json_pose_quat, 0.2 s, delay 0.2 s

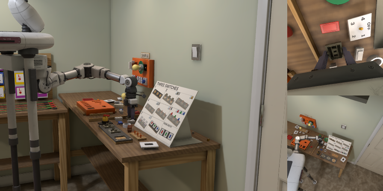R 686 -306 876, 0 0 -100, -34 -94 0, 47. Base. Camera -575 -1770 1348, 67 72 -17, 73 -68 1
{"arm": {"position": [0.686, -0.306, 0.876], "rotation": [0.001, 0.985, -0.173, -0.001], "gripper": 0.047}, "base": [0.000, 0.000, 0.000]}

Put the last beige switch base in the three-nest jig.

{"arm": {"position": [0.649, -0.340, 0.926], "gripper": 0.038}}
